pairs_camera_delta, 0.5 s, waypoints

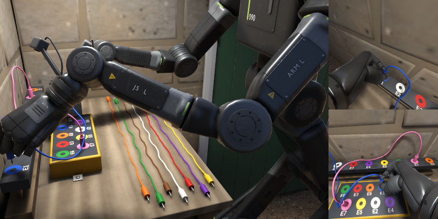R -305 2 849, -4 97 -22, -100 -3 3, 1, tips 15 36 123, 16 60 125, 7 45 63, -10 43 57, -22 42 51. L -305 72 568, -57 62 54, 38 -38 84, 2, tips 15 -34 124, 16 -58 126, 6 -45 63, -10 -43 56, -22 -42 51. Base. Camera 460, 2 -91 -41

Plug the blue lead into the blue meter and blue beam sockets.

R: position x=+0 y=+3 z=+2 rotation rx=+0.1 ry=-0.1 rz=+0.1 grip=-1 thumb thumb_x=+1 thumb_y=+4 thumb_z=-1 index index_x=+1 index_y=-5 index_z=-1 middle middle_x=+0 middle_y=+0 middle_z=+1 ring ring_x=+0 ring_y=+0 ring_z=+1 little little_x=+1 little_y=+0 little_z=+0 | L: position x=+0 y=+3 z=+1 rotation rx=-0.1 ry=-0.2 rz=+0.1 grip=-2 thumb thumb_x=+1 thumb_y=-7 thumb_z=-2 index index_x=+1 index_y=+7 index_z=-2 middle middle_x=+0 middle_y=+0 middle_z=+1 ring ring_x=+0 ring_y=+0 ring_z=+1 little little_x=+0 little_y=+1 little_z=+1 | base forward=+0 left=+0 turn_left=+0.0
